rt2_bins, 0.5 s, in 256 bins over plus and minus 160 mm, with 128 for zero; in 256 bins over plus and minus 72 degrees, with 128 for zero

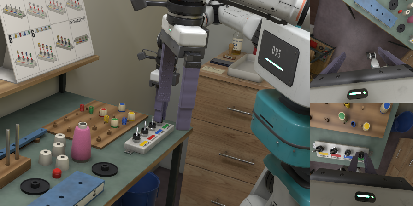R 331 -350 50, 0 0 -100, -63 -78 0, 22. L 496 290 342, 0 0 -100, 0 -100 0, 128. Camera 775 1157 696, -25 -90 -36, -97 23 11

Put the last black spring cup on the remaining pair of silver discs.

0 128 128 127 128 128 128 192 128 128 128 128 128 128 0
